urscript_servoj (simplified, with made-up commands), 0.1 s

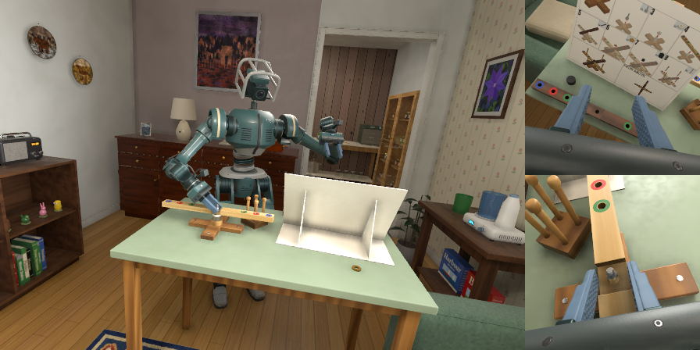R joints 15 41 -4 92 -96 74 -57, 504 -282 864, 38 67 -63, 87 -49 0, 36. L joints 35 56 -9 132 -121 90 29, 467 269 1089, 73 -19 -65, -25 -97 0, 50. Torso joints 386. Base. Camera 1489 -486 1264, -90 36 -24, 35 93 9
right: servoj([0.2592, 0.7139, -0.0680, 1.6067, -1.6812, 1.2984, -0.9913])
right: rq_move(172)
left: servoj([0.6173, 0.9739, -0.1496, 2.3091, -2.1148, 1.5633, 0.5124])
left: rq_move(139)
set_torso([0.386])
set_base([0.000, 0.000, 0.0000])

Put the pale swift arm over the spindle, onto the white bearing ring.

right: servoj([0.2563, 0.7125, -0.0684, 1.6036, -1.6820, 1.2948, -0.9965])
right: rq_move(255)
set_base([0.000, 0.000, 0.0001])
